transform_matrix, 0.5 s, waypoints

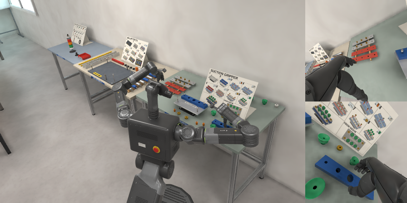R 445 -362 904, -1 0 -100, 94 -34 -1, 54, tips 15 12 125, 21 81 126, 4 82 125, -12 82 122, -27 84 109. L 621 262 1045, 0 0 -100, -100 -9 0, 96, tips 15 12 123, 21 -106 124, 4 -106 125, -13 -107 122, -28 -104 102. Base. Camera -957 -631 2066, 70 44 -55, 47 -88 -11
right matrix: 0.342 0.940 -0.008 0.445 0.940 -0.342 0.001 -0.362 -0.002 -0.008 -1.000 0.904; gripper: 0.054; thumb: 0.015 0.012 0.125; index: 0.021 0.081 0.126; middle: 0.004 0.082 0.125; ring: -0.012 0.082 0.122; little: -0.027 0.084 0.109
left matrix: 0.088 -0.996 0.000 0.621 -0.996 -0.088 0.000 0.262 0.000 0.000 -1.000 1.045; gripper: 0.096; thumb: 0.015 0.012 0.123; index: 0.021 -0.106 0.124; middle: 0.004 -0.106 0.125; ring: -0.013 -0.107 0.122; little: -0.028 -0.104 0.102
base: 0.000 0.000 0.000

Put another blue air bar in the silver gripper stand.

right matrix: 0.343 0.939 0.000 0.446 0.939 -0.343 0.002 -0.358 0.002 0.000 -1.000 0.870; index: 0.021 0.082 0.126; ring: -0.012 0.083 0.122
left matrix: 0.088 -0.996 0.001 0.621 -0.996 -0.088 -0.002 0.262 0.002 -0.001 -1.000 1.045
